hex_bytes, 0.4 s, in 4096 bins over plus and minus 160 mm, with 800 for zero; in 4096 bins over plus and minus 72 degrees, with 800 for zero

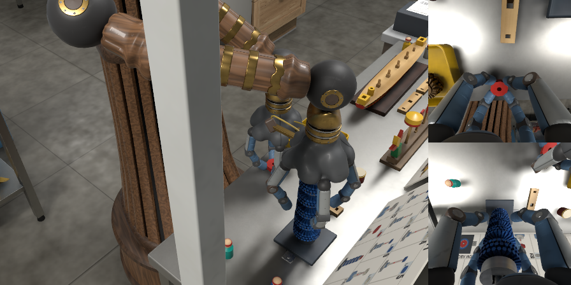R 171 708 613, -1 100 0, 100 1 5, 74, tips 0 -46 178, 46 0 178, 0 47 178, -47 0 178. L 126 814 832, 0 100 -1, 3 -1 -100, 31, tips 0 24 178, 25 0 178, 1 -26 178, -25 -1 178. Base. Camera 832, -2 66 75, 100 3 0

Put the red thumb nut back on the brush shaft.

8007FC6698008008009D780080080080080080080080080080C803809800800800800800800EBE8007D47DE7C47F67C680483C7CB8388027CB800800800
